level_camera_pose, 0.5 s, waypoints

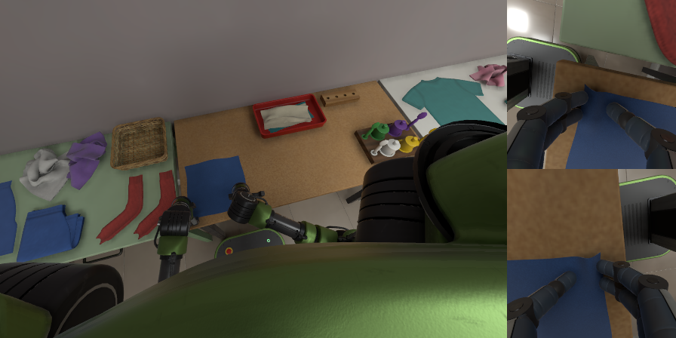R -45 778 201, 0 100 0, 16 0 -99, 24, tips 0 -26 146, 12 14 147, -12 16 148. L -250 778 151, 0 100 1, -36 -1 93, 24, tips 0 26 146, 12 -13 147, -12 -17 147. Base. Camera 796, 0 91 42, 100 0 0
R489695300500600500516500401024t500500500i500500500m500500500 L437695288500600501464499593024t500500500i500500500m500500500 B500500500

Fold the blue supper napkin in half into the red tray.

R489695301500600500517500401018t500500499i500492499m500497499 L437695288500600502464498593019i500509500
